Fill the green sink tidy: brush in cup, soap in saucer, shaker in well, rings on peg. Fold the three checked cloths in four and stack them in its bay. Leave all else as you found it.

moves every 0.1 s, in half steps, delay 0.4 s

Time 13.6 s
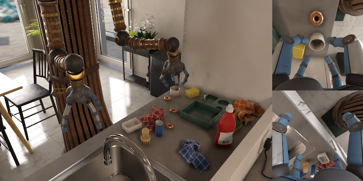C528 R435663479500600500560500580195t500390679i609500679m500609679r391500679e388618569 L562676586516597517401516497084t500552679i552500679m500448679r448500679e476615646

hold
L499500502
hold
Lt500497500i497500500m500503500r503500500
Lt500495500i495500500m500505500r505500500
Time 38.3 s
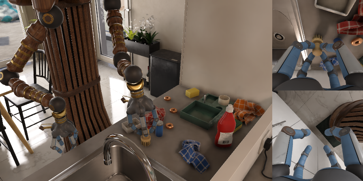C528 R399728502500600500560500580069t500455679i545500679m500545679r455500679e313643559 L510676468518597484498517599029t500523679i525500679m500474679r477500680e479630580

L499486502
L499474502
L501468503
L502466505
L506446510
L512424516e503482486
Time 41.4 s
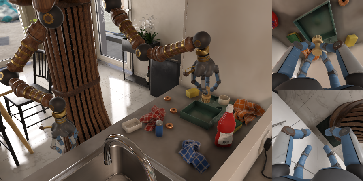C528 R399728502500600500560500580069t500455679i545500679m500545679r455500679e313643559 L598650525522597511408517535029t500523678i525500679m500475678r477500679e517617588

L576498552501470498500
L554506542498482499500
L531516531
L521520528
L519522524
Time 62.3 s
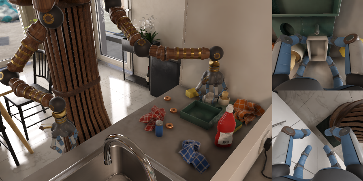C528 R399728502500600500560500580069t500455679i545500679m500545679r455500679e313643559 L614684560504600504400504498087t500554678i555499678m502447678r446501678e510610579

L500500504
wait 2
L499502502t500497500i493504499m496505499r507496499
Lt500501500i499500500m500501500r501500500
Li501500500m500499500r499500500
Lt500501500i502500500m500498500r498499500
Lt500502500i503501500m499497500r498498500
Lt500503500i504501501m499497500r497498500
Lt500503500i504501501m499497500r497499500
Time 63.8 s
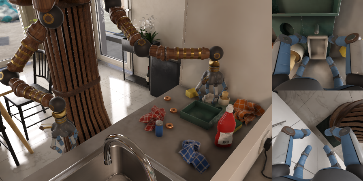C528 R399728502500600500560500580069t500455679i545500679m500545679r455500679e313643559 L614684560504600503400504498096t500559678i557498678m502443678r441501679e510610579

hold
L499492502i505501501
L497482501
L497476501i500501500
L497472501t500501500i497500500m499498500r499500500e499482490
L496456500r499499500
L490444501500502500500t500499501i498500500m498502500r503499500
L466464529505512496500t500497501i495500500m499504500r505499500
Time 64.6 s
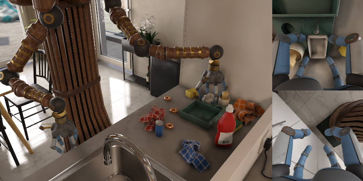C528 R399728502500600500560500580069t500455679i545500679m500545679r455500679e313643559 L614682560504600504400504498096t500558678i563500679m502442678r441501679e509610579

L439492555507522492500t500496501
L426508566508526490500t500496500i495500500m500503500r504500500e406566500
L425508568509526491500t500498500e408564508
L427508569509526491500t500495499i493500499m500507499r508500499e413568520
L433508566508524493500t500499500i498500500m500501500r501500500e424566526
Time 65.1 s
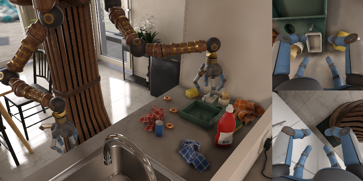C528 R399728502500600500560500580069t500455679i545500679m500545679r455500679e313643559 L607672565508600505401508507092t500556679i558500679m500444678r444500679e498613575

L458506543506514497500t500501500m500500501r499500500e455538519
hold
Lt500501500
L501502503
hold
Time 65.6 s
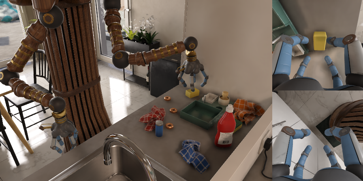C528 R399728502500600500560500580069t500455679i545500679m500545679r455500679e313643559 L590674580518598508405515529084t500552678i553500679m500448678r449500678e478628578

hold
L502528505
L504552505
L504548505
L502530501
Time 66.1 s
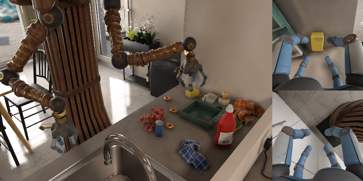C528 R399728502500600500560500580069t500455679i545500679m500545679r455500679e313643559 L589674581517598509405514529088t500554679i553500679m500446679r447500678e476629579

L499522502
L498520503
L498514503
hold
hold
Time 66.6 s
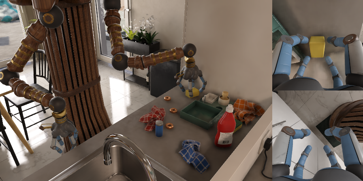C528 R399728502500600500560500580069t500455679i545500679m500545679r455500679e313643559 L590684581517598509405513529088t500554679i553500679m500446679r447500678e476632582

L501498503
Lt500498500i497500500m500503500r502500500
Lt500496500i495500500m500506500r504500500
Lt500496500
Lt500496500i495500500m500506500r504500500
Lt500496500i495500500m500506500r504500500
Lt500496500i495500500m500506500r504500500
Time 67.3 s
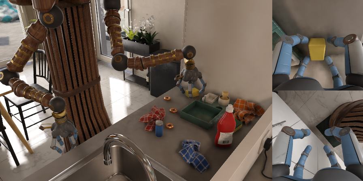C528 R399728502500600500560500580069t500455679i545500679m500545679r455500679e313643559 L590687581517598509405514529087t500553679i553500679m500447679r447500678e476634583

Lt500501500i499500500m500502499r499500500
Lt500498499i495501498m499506498r504500499
Lt500494498i491501497m499510496r509499497
Lt500491497i488501496m499512496r512499496
Lr511499497
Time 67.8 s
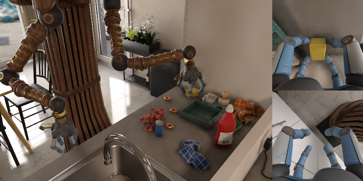C528 R399728502500600500560500580069t500455679i545500679m500545679r455500679e313643559 L590687581517598509405514529074t500548679i547499679m501454680r452500679e476634583

Lm498510497
Lt500493498i490502497
Lr510498497
Li490503497
L499496502
L499490502
L499484502
L499480502
L499478502i490504497m497510497r509497497e501486489
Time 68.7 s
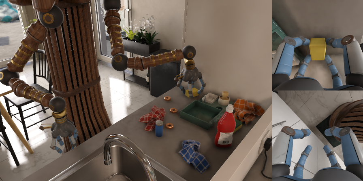C528 R399728502500600500560500580069t500455679i545500679m500545679r455500679e313643559 L590687581517598509405514529070t500546678i544499678m501457678r454501678e476634583

L497480501
L500476500
L513452489
L528430474500498500500
L543452460500488500500
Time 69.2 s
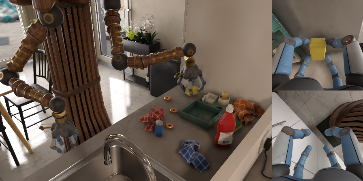C528 R399728502500600500560500580069t500455679i545500679m500545679r455500679e313643559 L590682581517598509405514529070t500547678i544499678m501457678r454501678e476632582

L554486452500478500500
L561500449500474500500i490505497m496509497r509496497e561446481
L562500447498474499500
L558498445498474499500
L554500452499474497500
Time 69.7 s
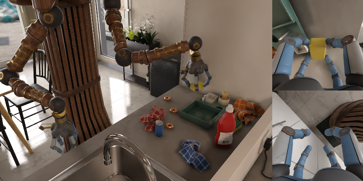C528 R399728502500600500560500580069t500455679i545500679m500545679r455500679e313642559 L597671573516598510404513523070t500547678i544499678m501457678r454501678e483624577

L533508473497484496500
L508514493497496498500
L497516501
L497516501
L499510502i491506497m495509497r510495497
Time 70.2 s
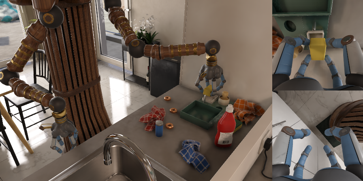C528 R399728502500600500560500580069t500455679i545500679m500545679r455500679e313642559 L613672559513598515401513499070t500547678i544500678m501457678r454501678e502610575

hold
hold
hold
L498502503
L498504503
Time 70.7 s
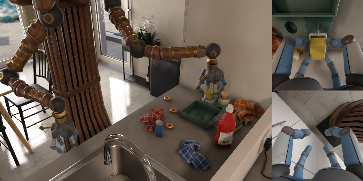C528 R399728502500600500560500580069t500455679i545500679m500545679r455500679e313642559 L613676559513598514401514498070t500547678i544500678m501457678r454501678e503611576

L498504503
L499504502
L499506502
L498506503
L500504504i491507497m494509497
L501504503
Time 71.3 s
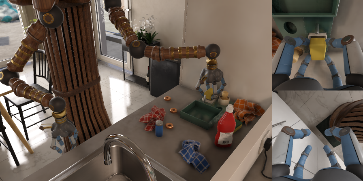C528 R399728502500600500560500580069t500455679i545500679m500545679r455500679e313642559 L613677559513598514401514498070t500547678i544500678m501457678r454501678e503611576

L501504503
L499504502
hold
hold
L501502503t500495499i493504498m496507498r508496498
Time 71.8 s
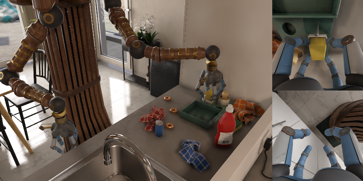C528 R399728502500600500560500580069t500455679i545500679m500545679r455500679e313642559 L613679559513598514401514498071t500547678i544500678m501457678r454501678e503612577

Lt500498499i498502499m498502499r503499499
Lt500501500i501500500m500499500r499500500
Lm500499500r499500500
Lt500502500i502501500m499498500r498500500
Lt500503500i503501500m499498500r497499500
L498502503t500506501i507501500m499494500r495499500
Lt500508501i508502500m499493500
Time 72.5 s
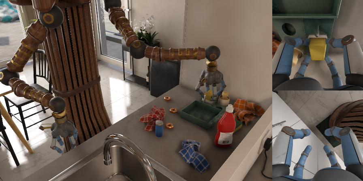C528 R399728502500600500560500580069t500455679i545500679m500545679r455500679e313643559 L613680559513598514401513498072t500547678i546499678m502455679r453502678e504612577

Lt500509502i509502501m499494500r497499501
Lt500502500i508502501
Lt500499500i508501502r499500500
Li508501502m500499500r499500500
hold
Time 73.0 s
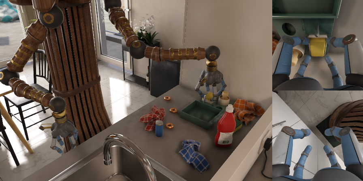C528 R399728502500600500560500580069t500455679i545500679m500545679r455500679e313643559 L613680559513598514401514498083t500552678i549499677m501450679r449501678e504612577

Li507501502
Li498500500
L498496503i496499499
L499486502i495499499e501488494
L499474502e500484491
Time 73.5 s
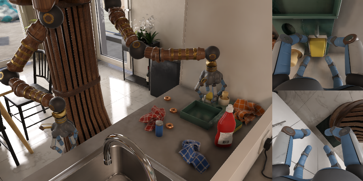C528 R399728502500600500560500580069t500455679i545500679m500545679r455500679e313643559 L613680559513598514401514498088t500554679i558501679m500447679r447500679e503612577

L499470502e500486491
L498470503
L496462500
L495452497
L495448497
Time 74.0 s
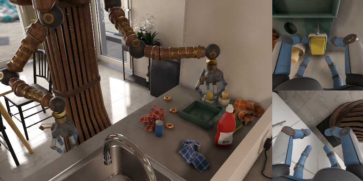C528 R399728502500600500560500580069t500455679i545500679m500545679r455500679e313642559 L613676559514598514401514498088t500554679i554500679m500446679r447500679e503611576

L490452494t500498500i498500500m500502500r502500500
L469470478498506503500t500492500i492500500m500508500r508500500
L445488460496512507500t500489500i489500500m500512500r512500500e464492482
L435494452496514507500t500489500i489500500m500512500r512500500e455494482
L433494451498514508500t500498499i497500499m500504499r504500499e459496484
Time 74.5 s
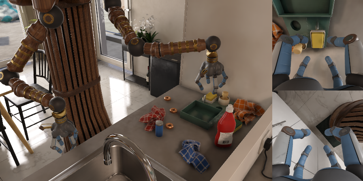C528 R399728502500600500560500580069t500455679i545500679m500545679r455500679e313643559 L612665557514598514401514498088t500554679i554500678m500446679r447500679e502607573

L434494454498514508500t500495499i492500498m500508498r508500498e459498487
L437494453496514507500t500497500i497500500m500503500r503500500e459496487
L435498448497516505500t500499500i499500500m500502500r502500500e458498488
L433504444498518503500t500497499i495500499m500505499r506500499e457500490
L430506440498520503500t500501501i501500501m500499501r499500501
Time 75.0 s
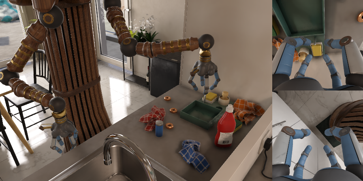C528 R399728502500600500560500580069t500455679i545500679m500545679r455500679e313643559 L596662545509599509401509510065t500543678i543500678m500458678r459500678e492605569

L431504439497520505500t500498499i497500499m500503499r503500499
L433504440497520505500t500501501i501500501m500498501r497500501
L432504441498518503500t500499500i499500500m500501500r501500500
L430504440498518503500t500497500i495500499m500505499r505500499e464492491
L432502441498520503500t500499501i501500501m500498501r498500501e466488490
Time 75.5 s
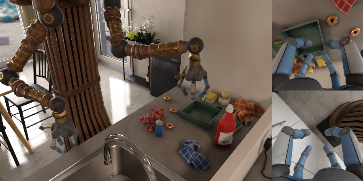C528 R399728502500600500560500580069t500455679i545500679m500545679r455500679e313643559 L575662527506600505404505528057t500540678i538500678m500463678r463500678e476606566

L433502440498520503500m500497501e472488493
L433504440498520503500
L432504441498520503500
L432504441495520504500
L432504441495518504500
